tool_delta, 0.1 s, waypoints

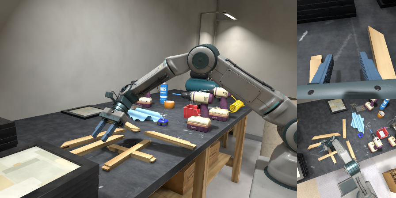R -180 309 770, -47 65 -60, -80 -2 61, 47. Base. Camera 402, 1 20 98, 100 -3 0

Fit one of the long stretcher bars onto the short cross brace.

R499500500501499500500 B592500499
